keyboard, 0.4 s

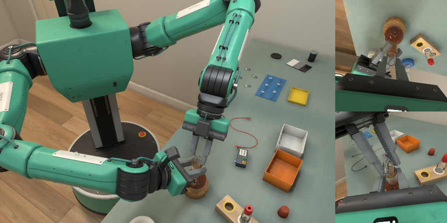R 76 604 426, 78 42 47, 52 1 -85, 28. L 73 563 425, -21 87 -45, 91 0 -41, 22. Camera 713, -1 68 73, 100 1 0

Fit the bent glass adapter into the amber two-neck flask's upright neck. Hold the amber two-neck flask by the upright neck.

R> x3 L> f5 x5
